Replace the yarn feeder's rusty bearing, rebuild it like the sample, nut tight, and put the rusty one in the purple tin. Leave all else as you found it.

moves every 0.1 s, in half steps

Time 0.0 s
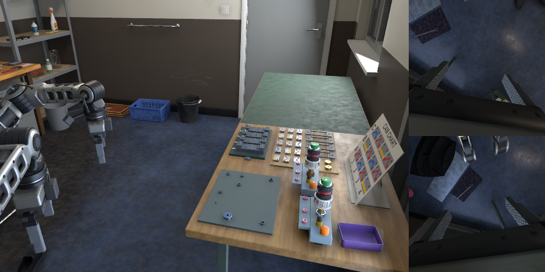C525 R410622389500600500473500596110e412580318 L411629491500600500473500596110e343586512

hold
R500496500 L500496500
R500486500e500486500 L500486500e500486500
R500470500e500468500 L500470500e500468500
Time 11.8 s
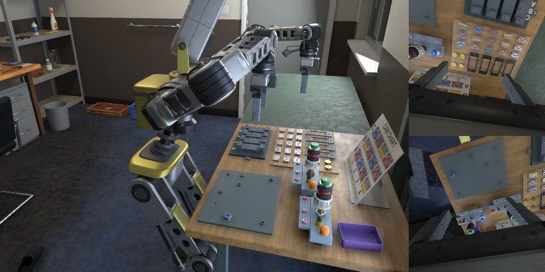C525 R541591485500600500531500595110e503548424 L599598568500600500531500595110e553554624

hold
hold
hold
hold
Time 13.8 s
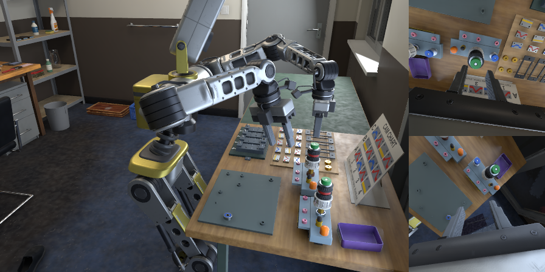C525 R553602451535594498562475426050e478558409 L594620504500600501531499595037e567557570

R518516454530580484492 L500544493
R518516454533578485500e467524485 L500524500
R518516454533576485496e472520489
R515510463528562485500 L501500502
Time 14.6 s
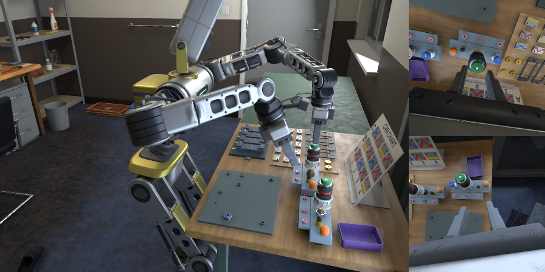C525 R558606438547588498494500400038e470565405 L595625504500600500531500595037e568559570

hold
L500512500
R500500500500500500500 L498526501
L498532501
L500528500
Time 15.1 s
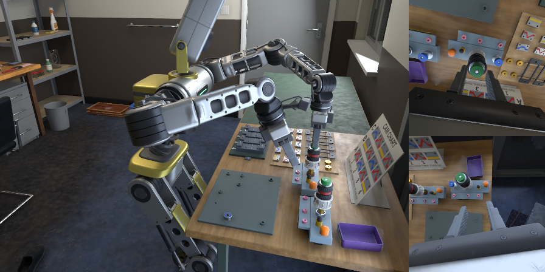C525 R558607439547588497495500400038e470565405 L594629504500600500531500595037e569561570

L500516500
hold
hold
hold
L500500500500500500475
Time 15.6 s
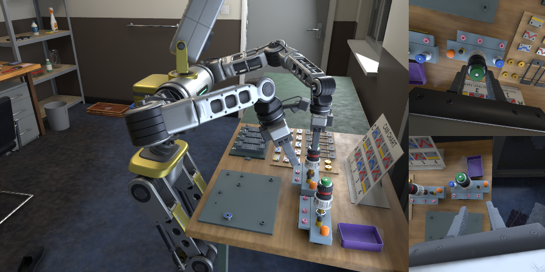C525 R558607439547588497495500400038e470565405 L594631504500600500531500595037e569562570

hold
hold
hold
L500500500500474500500
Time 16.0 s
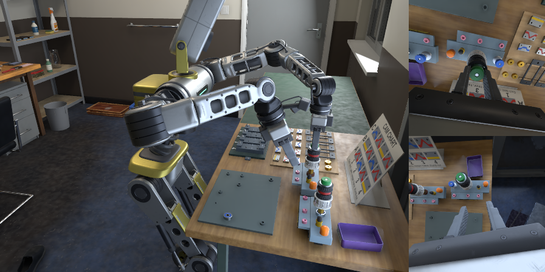C525 R558607438547588497495500400038e470565405 L594631504500600500531500595027e569562570

L500500500500430500500
L500500500500396500500e491482494
L500500500500384500500
L500500500500384500500
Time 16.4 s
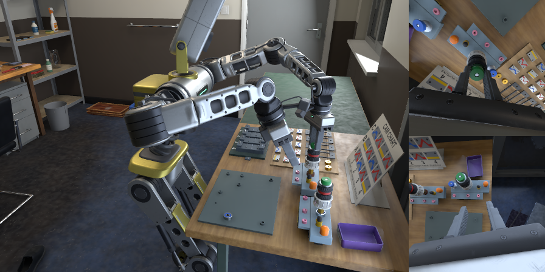C525 R558607438547588497495500400038e470566405 L594631504500600500467500594027e568559568

L500500500500384500500
L500500500500384500500e489478490
L500500500500384500500
L500500500500386500500
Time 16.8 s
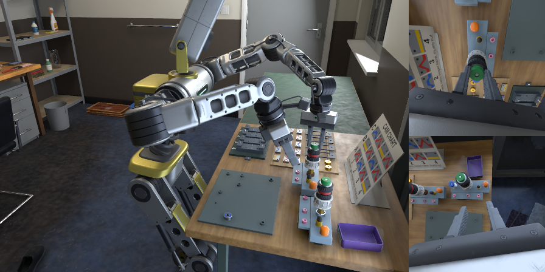C525 R558606439547588497495500400038e470565405 L594631504500600500407500537027e566555567

L500500500500386500500e496494498
L500500500500384500500e502504503
L500500500500384500500
L500500500500384500500e500500500
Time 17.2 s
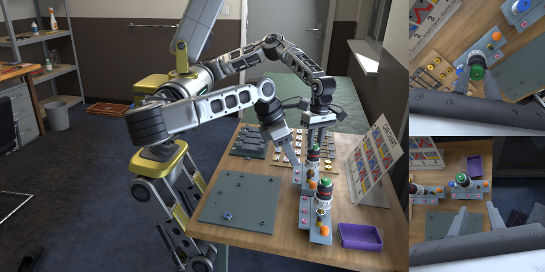C525 R558607439547588497495500400038e470565405 L594631504500600500411500455027e565554566

L500500500500384500500
L500500500500384500500e501502502
L500500500500386500500
L500500500500384500500e502504503
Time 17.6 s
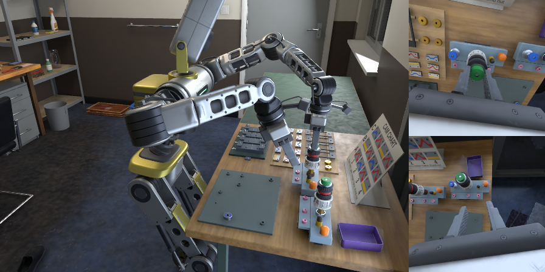C525 R558607439547588497495500400038e470565405 L594631504500600500475500403027e565554566

L500500500500384500500
L500500500500384500500e501502502
L500500500500384500500
L500500500500410500500e500500500
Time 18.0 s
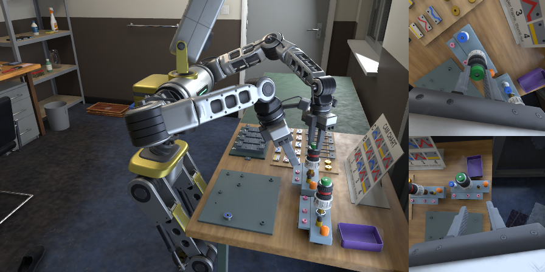C525 R558607438547588497495500400038e470565405 L594631504500600500547500412027e565554566

L500500500500456500500
L500500500500488500500
hold
hold
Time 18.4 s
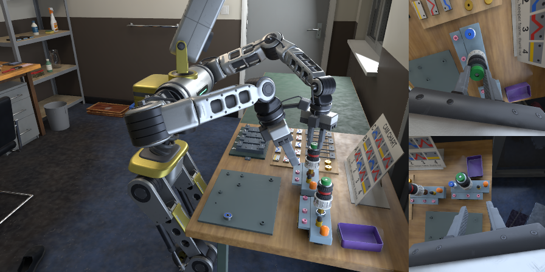C525 R558606438547588497495500400038e470565405 L594631504500600500571500430027e565554566

L500500500500548500510
L500500500500598500500
L503500501500618500500
L501500502500618500500
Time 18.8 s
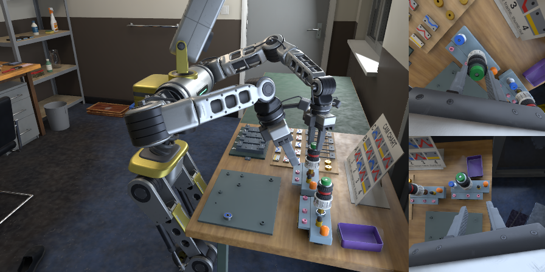C525 R558606439547588497495500400038e470565405 L594631504500600500523500403037e567558568

L500500500500620500500
L500500500500620500500
L500500500500618500500e506514506
L500500500500618500500
